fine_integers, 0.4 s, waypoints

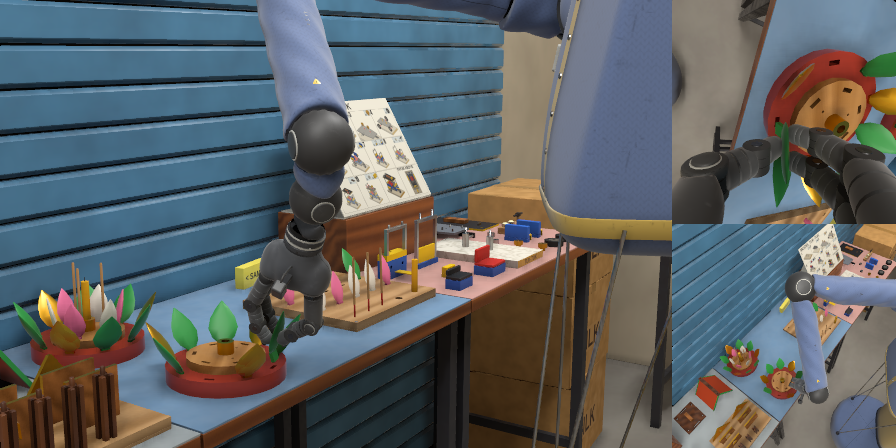R 585 43 71, 31 -36 -88, 92 -13 37, 1, tips 0 -12 176, 15 12 178, -15 11 178. Base. Camera 274 1370 503, 16 -97 -19, -99 -16 -1
58474,4331,7112,20514,16814,170,79,0,-1170,17610,1517,1186,17792,-1517,1131,17779,0,0,0

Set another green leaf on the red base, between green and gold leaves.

58438,4203,6722,20344,16808,653,0,0,-53,17158,1517,27,17283,-1517,95,17347,-2,10,8
